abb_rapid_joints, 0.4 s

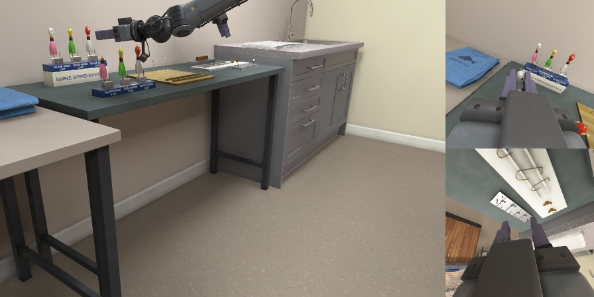R joints 90 67 -127 117 -81 -17 92, 260 -448 1002, -26 -31 -91, 77 -64 0, 45. L joints -51 14 18 114 5 15 27, 321 450 1025, 98 16 -12, 17 -98 4, 18. Torso joints 599. Base. Camera -564 1430 1099, 37 -86 -35, -91 -41 3
T_ROB_R: MoveAbsJ [90.1,66.9,-127.5,116.7,-80.7,-16.5,91.7], vmax, fine, tool0;
T_ROB_R: g_MoveTo 45.0;
T_ROB_L: MoveAbsJ [-51.2,13.6,18.0,114.2,5.1,14.8,27.1], vmax, fine, tool0;
T_ROB_L: g_MoveTo 18.2;
Set_torso [599.1];
Set_base [0.0,0.0,0.0];

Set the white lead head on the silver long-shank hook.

T_ROB_R: MoveAbsJ [90.1,66.8,-127.5,116.8,-80.7,-16.5,91.8], vmax, fine, tool0;
T_ROB_L: MoveAbsJ [-44.3,11.3,15.7,99.3,8.6,34.4,23.2], vmax, fine, tool0;
T_ROB_L: g_MoveTo 0.2;
Set_base [-0.1,0.0,0.0];
